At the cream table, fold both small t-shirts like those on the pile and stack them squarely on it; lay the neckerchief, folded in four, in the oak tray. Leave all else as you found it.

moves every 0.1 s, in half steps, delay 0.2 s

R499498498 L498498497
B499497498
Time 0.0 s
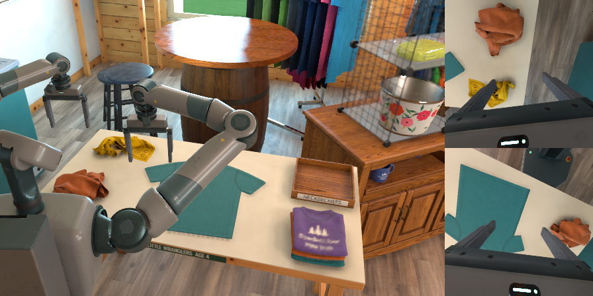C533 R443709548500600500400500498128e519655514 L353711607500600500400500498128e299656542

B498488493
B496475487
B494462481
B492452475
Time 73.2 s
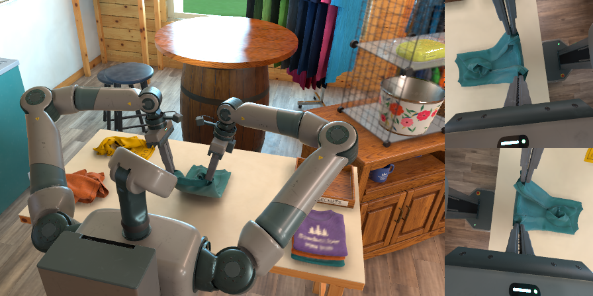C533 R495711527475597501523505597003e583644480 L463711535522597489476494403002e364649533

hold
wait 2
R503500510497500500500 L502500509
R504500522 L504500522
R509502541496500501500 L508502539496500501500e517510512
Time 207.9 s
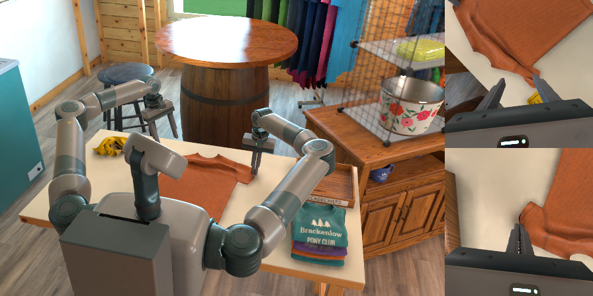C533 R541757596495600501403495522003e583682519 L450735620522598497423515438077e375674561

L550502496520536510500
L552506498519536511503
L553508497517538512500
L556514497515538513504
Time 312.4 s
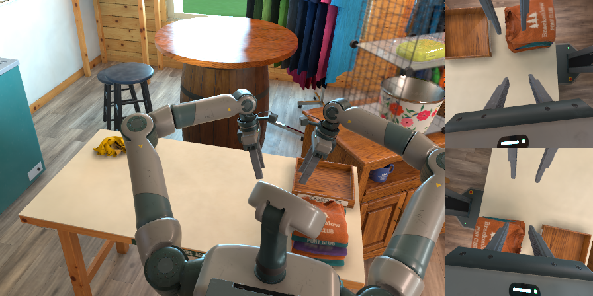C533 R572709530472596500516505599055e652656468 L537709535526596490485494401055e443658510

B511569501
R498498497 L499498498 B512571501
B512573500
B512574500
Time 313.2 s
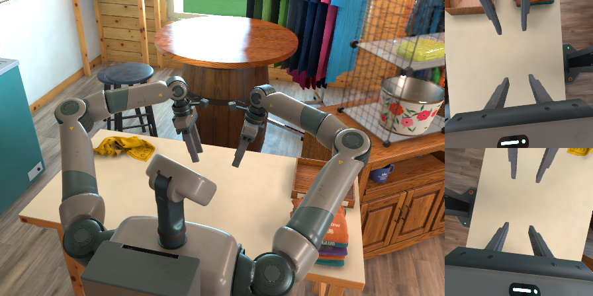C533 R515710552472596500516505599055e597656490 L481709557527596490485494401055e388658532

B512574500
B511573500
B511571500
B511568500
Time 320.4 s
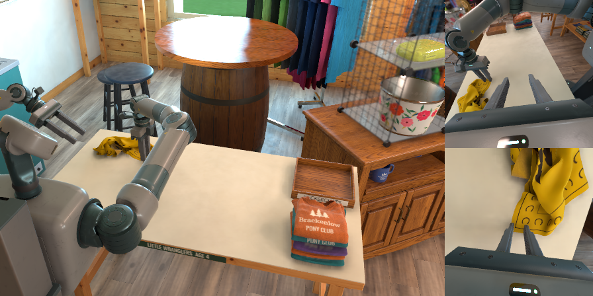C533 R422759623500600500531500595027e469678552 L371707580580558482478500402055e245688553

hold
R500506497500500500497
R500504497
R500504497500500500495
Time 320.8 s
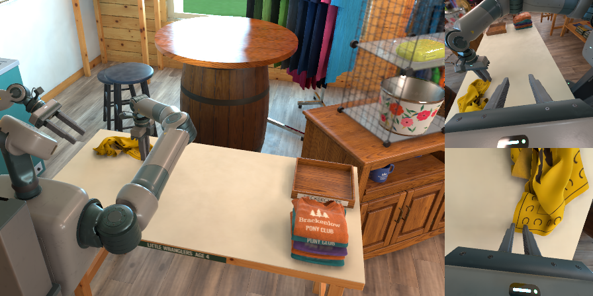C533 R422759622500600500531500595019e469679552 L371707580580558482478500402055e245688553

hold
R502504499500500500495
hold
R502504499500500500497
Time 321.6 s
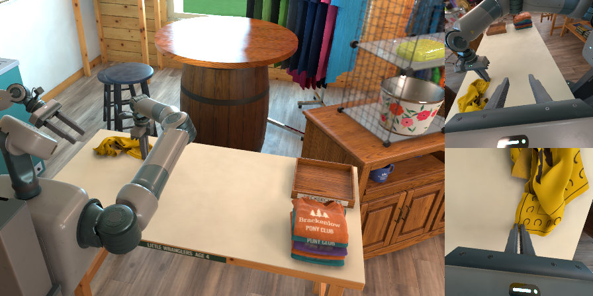C533 R422759623500600500531500595000e469679552 L371707580580558482478500402055e245688553

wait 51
R502498499
R503496498
R502492499
R503486500501500502524
R504484505 L502496496
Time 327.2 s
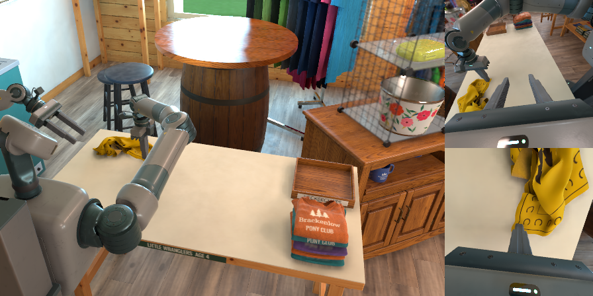C533 R422759623500600500531500595000e469679552 L371707580580558482478500402055e245688553

R505486509501500502540
R504492512500500500526
R503496513
R501502512
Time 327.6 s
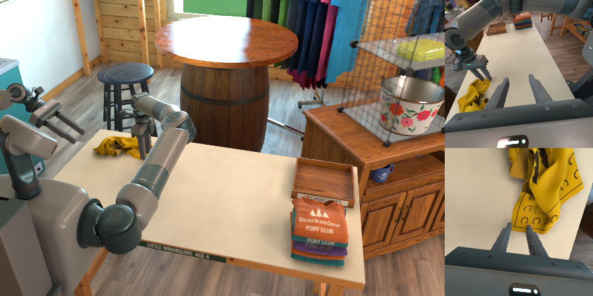C533 R423757624499600500531500595049e469678552 L371707580580558482478500402055e245688553

R502508509
R502510506
R501508502
R502504499
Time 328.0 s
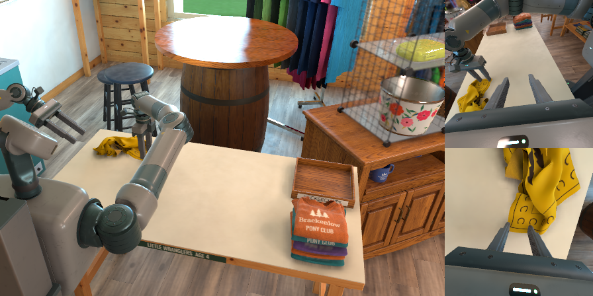C533 R423758626500600500531500595050e466679553 L371707580580558482478500402055e245688553

hold
hold
hold
R500500497
R500504497
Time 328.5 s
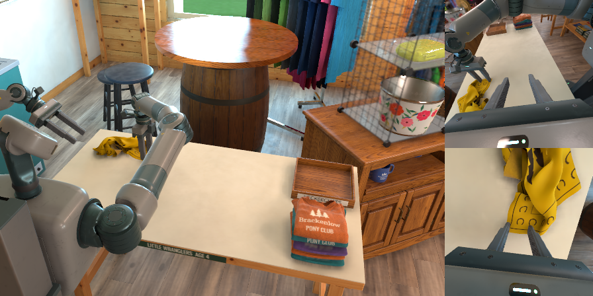C533 R423759627500600500531500595050e466680553 L371707580580558482478500402055e245688553

R500506497
R502508496
R502508496500500500493
hold
R502508499
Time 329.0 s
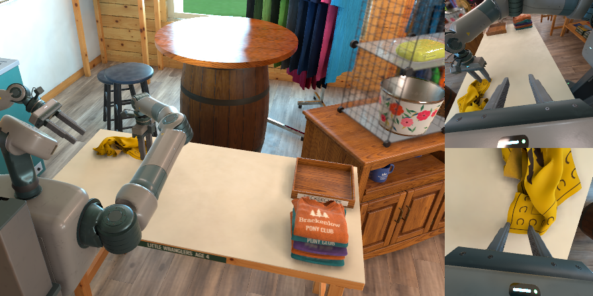C533 R423759627500600500531500595050e466680553 L371707580580558482478500402055e245688553

hold
R502508499500500500495
R502506499
hold
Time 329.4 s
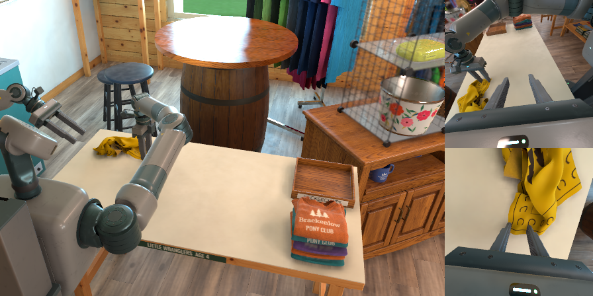C533 R423759627500600500531500595043e466681553 L371707580580558482478500402055e245688553

hold
R502506496500500500494
hold
hold
hold
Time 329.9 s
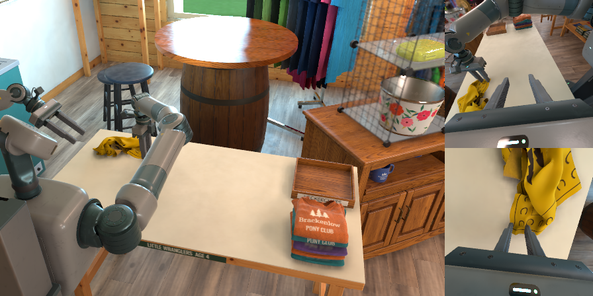C533 R423759627500600500531500595032e466681553 L371707580580558482478500402055e245688553

R502506496498500501495
hold
hold
hold
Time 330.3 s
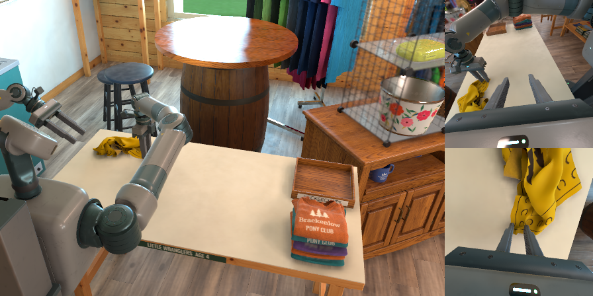C533 R423759627500600500531500595027e466681553 L371707580580558482478500402055e245688553

R502506499500500500494
hold
hold
R502506496
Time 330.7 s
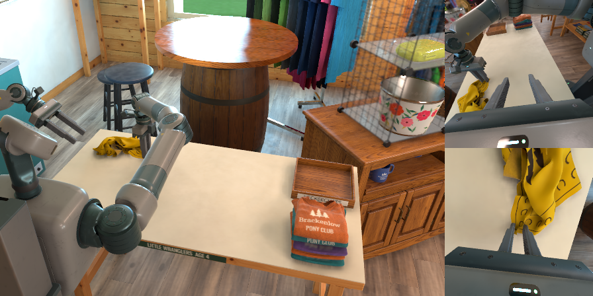C533 R423759627500600500531500595021e466681553 L371707580580558482478500402055e245688553

R502506496500500500495
hold
R502508496
hold
R500506497500500500494
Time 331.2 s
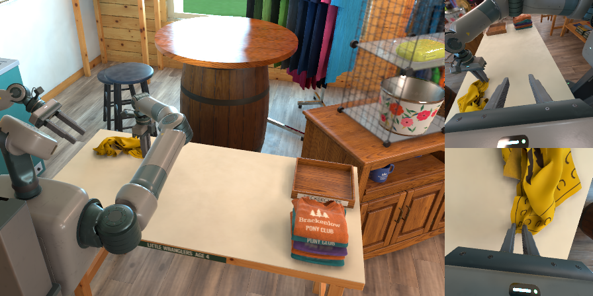C533 R423759627500600500531500595017e466681553 L371707580580558482478500402055e245688553

hold
hold
hold
R502506496498500501496
hold
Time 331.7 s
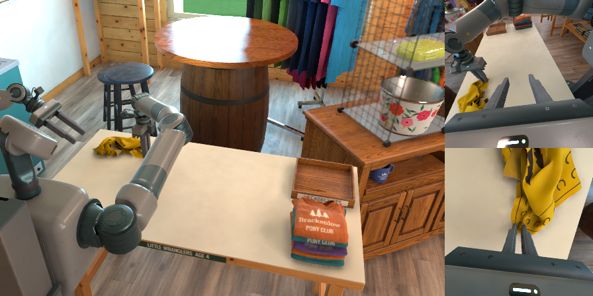C533 R423759627500600500531500595012e466681553 L371707580580558482478500402055e245688553

hold
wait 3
R502508499
hold
R502506499
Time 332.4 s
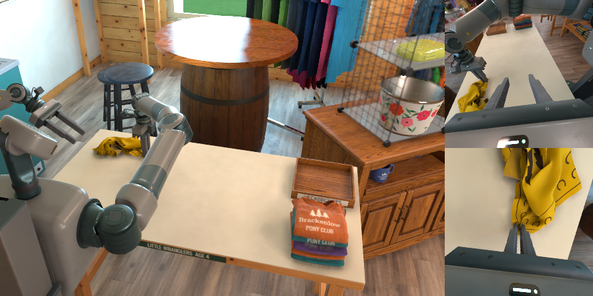C533 R423759627500600500531500595007e466681553 L371707580580558482478500402055e245688553

hold
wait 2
R502508496501500502495
hold
R502506496
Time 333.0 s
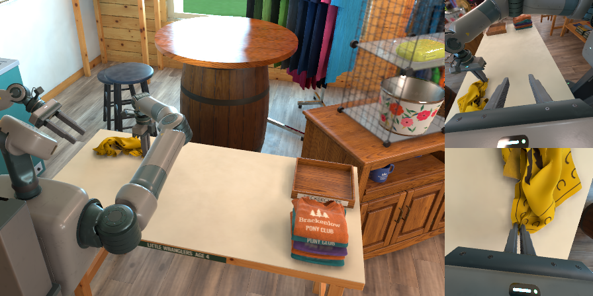C533 R423759627500600499531501595007e465681553 L371707580580558482478500402055e245688553

hold
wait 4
R500492497
R502484496
R501464494499500498500
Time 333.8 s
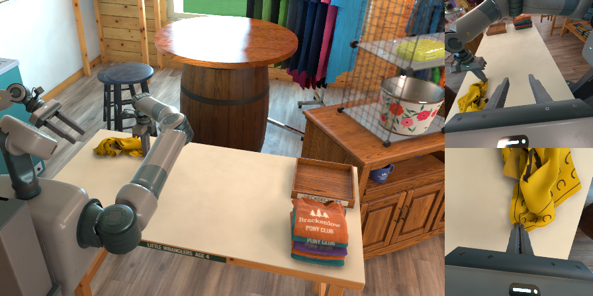C533 R423759627499600500531500595002e466681553 L371707580580558482478500402055e245688553

R501446492
R498430491
R499424488
R499418486501500502500
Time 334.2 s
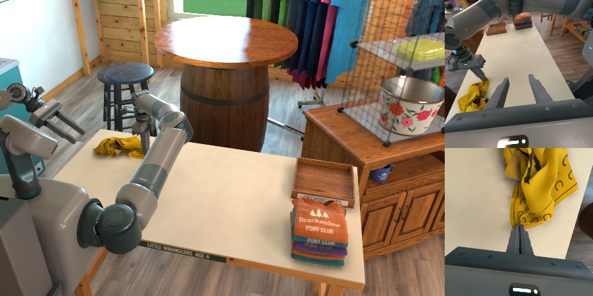C533 R423754626500600500531500595002e466678553 L371707580580558482478500402055e245688553

R501412484505500504500
R502404480506498505500
R505398474506498508500
R505390468506496508500
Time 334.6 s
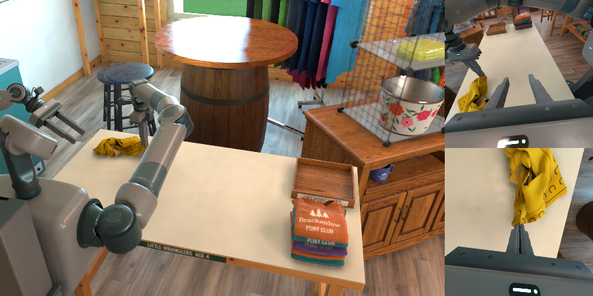C533 R422741625499600501531499595002e467670551 L371707580580558482478500402055e245688553

R507388467507498509500
R507384464507496509500e530442464
R509384460507498509500e529442462
R511386459507496509500e528446461
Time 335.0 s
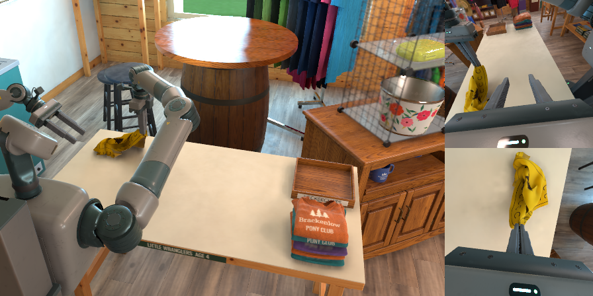C533 R423722620495600506529496596002e473660545 L371707580580558482478500402055e245688553

R511390459507496509500
R514392459507496509500
R513392457509496511500
R517394454509496511500
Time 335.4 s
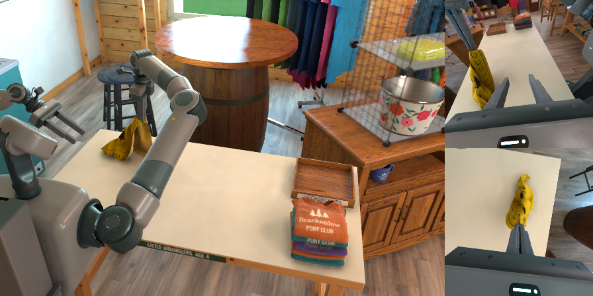C533 R424702613489599510528493596002e480650537 L371707580580558482478500402055e245689553

R519396452509494511500
R520396451509494511500
R521398448509494511500
R520398447510496513500e530466451
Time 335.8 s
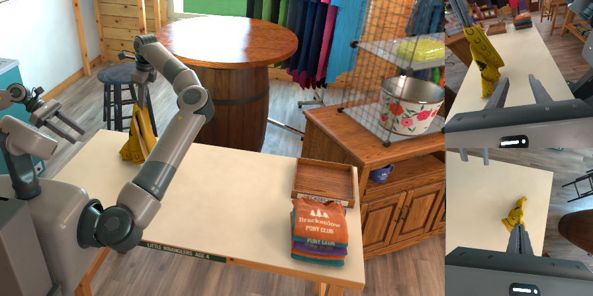C533 R427684606482597515526490596002e486643529 L371707580580558482478500402055e245689553

R521400446510496513500
R521402446510496513500
R520404447509494511500
R516406449509494511500
